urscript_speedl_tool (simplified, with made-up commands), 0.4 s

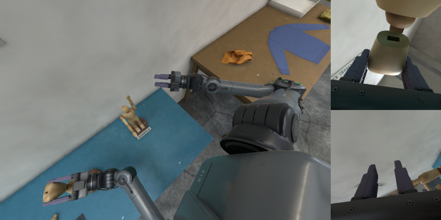R -45 489 392, -100 2 9, -2 92 -39, 34. L -441 526 -109, -89 -42 -17, 20 -1 -98, 60. Base. Camera 810, 0 91 41, 100 0 0

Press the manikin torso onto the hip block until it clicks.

right: speedl(in_tool([0.000, 0.000, 0.000, 0.00, 0.00, 0.00]), a=5)
right: rq_move(163)
left: speedl(in_tool([0.017, 0.000, -0.004, 0.03, 0.00, -0.03]), a=5)
left: rq_move(117)
set_base([0.000, 0.000, 0.000])
